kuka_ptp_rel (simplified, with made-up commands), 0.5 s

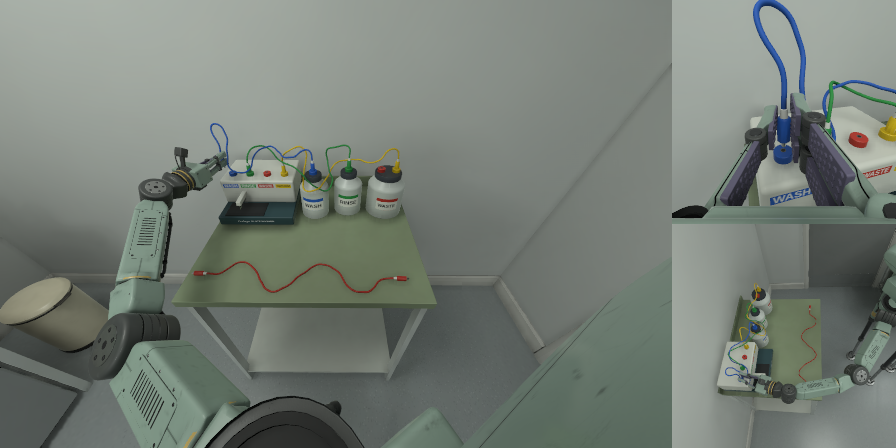R joints -35 73 59 58 57 36 60, 1050 -58 221, 69 -72 -3, -72 -69 1, 12. Torso joints 619. Base. Head -30 41. Camera 229 -42 557, 65 -38 -66, -50 -87 0

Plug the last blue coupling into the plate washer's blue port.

PTP_REL {A1 4.30, A2 0.27, A3 -2.46, A4 -5.66, A5 -1.59, A6 0.66, A7 4.27}
GRIP(0.3)
